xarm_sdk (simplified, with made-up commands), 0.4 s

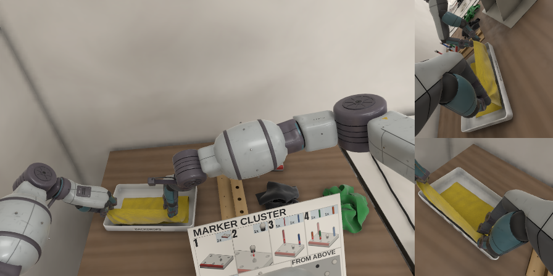R 617 274 117, -27 24 -93, 96 3 -28, 0, tips 22 50 153, 33 64 156, 6 60 155. L 675 492 118, 24 -2 -97, 9 100 1, 0, tips 13 -52 152, 27 -55 152, 6 -67 157. Base. Camera 28 240 931, 73 -14 -66, -24 -97 -6
right.set_servo_cartesian([617.4, 274.0, 116.7, -163.5, -14.0, 87.5])
right.set_gripper_position(0)
right.move_thumb(21.5, 50.3, 152.6)
right.move_index(32.7, 64.3, 155.5)
right.move_middle(5.8, 60.2, 154.5)
left.set_servo_cartesian([674.6, 491.5, 118.3, 179.6, 14.2, 174.8])
left.set_gripper_position(0)
left.move_thumb(12.9, -52.2, 151.5)
left.move_index(26.9, -54.7, 151.9)
left.move_middle(6.3, -66.7, 157.2)
base.move(0.0, 0.0, 0.0)

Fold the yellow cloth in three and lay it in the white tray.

right.set_servo_cartesian([622.4, 271.4, 111.6, -163.9, -14.2, 87.6])
right.move_thumb(24.1, 72.2, 143.7)
right.move_index(28.6, 45.3, 147.4)
right.move_middle(6.6, 52.5, 150.5)
left.set_servo_cartesian([680.7, 490.5, 114.6, 179.3, 13.5, 175.2])
left.move_thumb(24.2, -72.8, 143.9)
left.move_index(28.3, -45.2, 147.5)
left.move_middle(6.6, -53.5, 150.5)
